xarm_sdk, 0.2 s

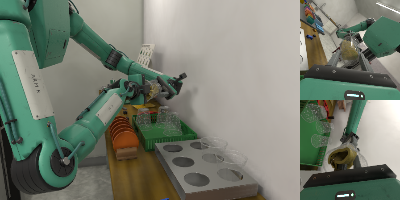R 452 142 269, 58 81 -10, -7 17 98, 16. L 476 175 259, -57 -81 10, -59 50 64, 59. Base. Camera 347 -817 452, 11 97 -23, 99 -11 0
right.set_servo_cartesian([451.6, 142.0, 269.5, 95.8, 9.1, 145.4])
right.set_gripper_position(125)
left.set_servo_cartesian([475.7, 175.2, 258.6, 80.9, -49.6, -28.3])
left.set_gripper_position(457)
base.move(0.0, 0.0, 0.0)

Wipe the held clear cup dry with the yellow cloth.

right.set_servo_cartesian([448.8, 137.7, 270.4, 95.4, 9.0, 145.4])
right.set_gripper_position(73)
left.set_servo_cartesian([475.6, 174.5, 258.6, 83.6, -22.6, -32.5])
left.set_gripper_position(439)
base.move(0.1, 0.1, 0.0)
